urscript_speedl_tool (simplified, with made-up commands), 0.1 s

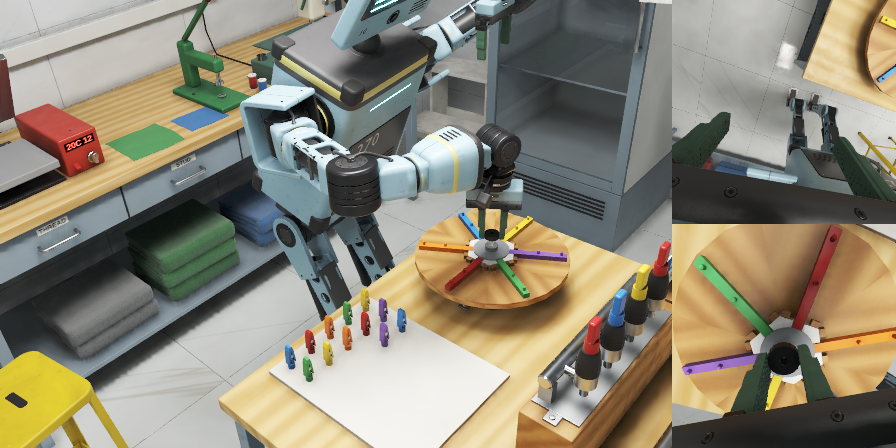R 259 867 1208, 0 100 0, -98 0 21, 30. L 333 624 1643, 0 100 0, -62 0 -79, 110. Base. Camera 1023, -5 56 83, 100 8 0

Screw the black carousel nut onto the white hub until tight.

right: speedl(in_tool([-0.007, 0.000, -0.003, -0.03, 0.01, 0.02]), a=5)
right: rq_move(255)
left: speedl(in_tool([0.000, 0.000, 0.000, 0.00, 0.00, 0.00]), a=5)
left: rq_move(0)
set_base([0.000, 0.000, 0.00])
